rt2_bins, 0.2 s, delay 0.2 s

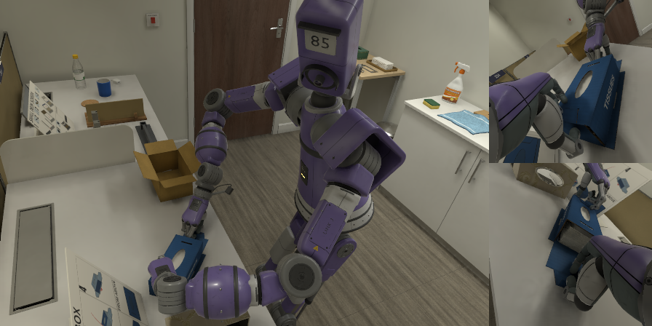R 379 -61 833, 6 7 -100, 67 74 9, 0, tips 18 37 104, 18 60 107, 6 43 75, -10 40 66. L 502 145 888, 3 -28 -96, -13 95 -28, 33, tips 16 -13 109, 15 -80 110, 6 -43 74, -10 -40 66. Base. Camera 539 805 1769, -28 -77 -57, -95 29 8

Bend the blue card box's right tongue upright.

0 128 128 132 128 128 128 243 127 127 129 128 128 128 128 128 128 128 128 128 128 128 128 128 128 128 164 128 128 128 128 128 128 128 128 128 128 128 128 128 128 128
